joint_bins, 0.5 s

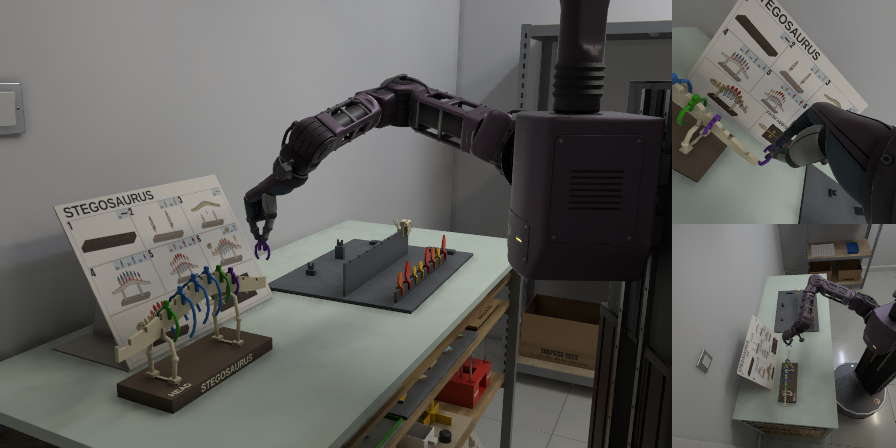R joints 115 52 -119 114 61 -74 94, 527 -226 196, 2 1 -100, 90 -44 2, 0, tips 14 32 105, 14 47 106, 5 37 54, -9 35 48, -18 35 44. Torso joints 666. Base. Camera 342 908 474, 4 -97 -22, -100 -4 0

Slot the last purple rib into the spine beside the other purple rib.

122 90 115 105 130 141 151 1 128 128 128 128 128 128 128 128 128 128 128 128 128 128 128 128 128 128 128
